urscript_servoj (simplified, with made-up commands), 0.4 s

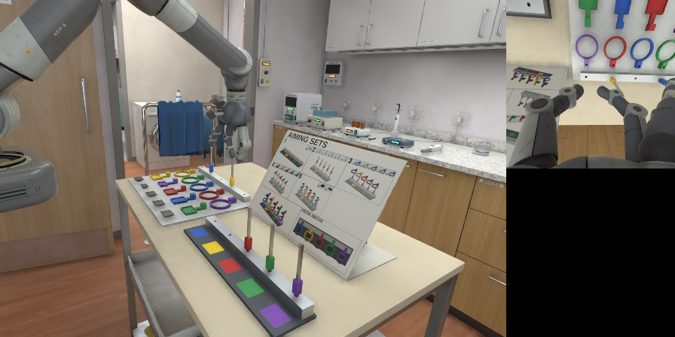R joints 22 35 11 86 -23 66 -103, 667 -141 182, 6 3 -100, 26 96 4, 24, tips 0 -25 175, 30 125 157, 0 22 178, -30 125 157. Torso joints 785. Base. Camera -36 -833 431, 72 63 -29, 67 -74 5
servoj([0.3874, 0.6119, 0.1988, 1.5089, -0.4011, 1.1517, -1.7973])
rq_move(215)
set_thumb([0.000, -0.025, 0.175])
set_index([0.030, 0.125, 0.157])
set_middle([0.000, 0.022, 0.178])
set_ring([-0.030, 0.125, 0.157])
set_torso([0.785])
set_base([0.000, 0.000, 0.0000])

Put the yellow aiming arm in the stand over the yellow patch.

servoj([0.2651, 0.6991, 0.1971, 1.3646, -0.4442, 1.2086, -1.7054])
